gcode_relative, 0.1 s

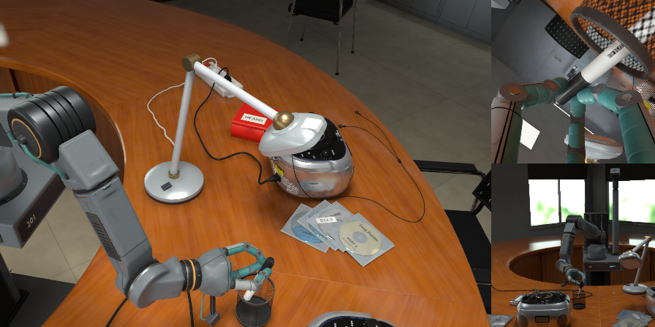R 740 -107 931, 83 48 -27, -54 82 -18, 11, tips 0 -15 144, 3 13 140, -7 11 142. Camera 750 -671 1663, -8 77 -63, 99 16 6

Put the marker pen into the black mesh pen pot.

G91 G1 X0.0 Y-0.1 Z-1.1 A0.0 B0.0 C0.0 S0.0
M100 (thumb) 0.0 -16.0 7.0
M100 (index) 10.0 11.0 9.0
M100 (middle) -13.0 12.0 10.0
